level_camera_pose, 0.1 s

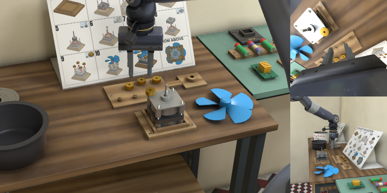R -4 659 1092, 0 100 0, -100 0 -1, 37. Base. Camera 772, 1 56 83, 100 -1 0
R499665523500600500400500499037 B500500500

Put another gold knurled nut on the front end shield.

R496668529500600500410500457040
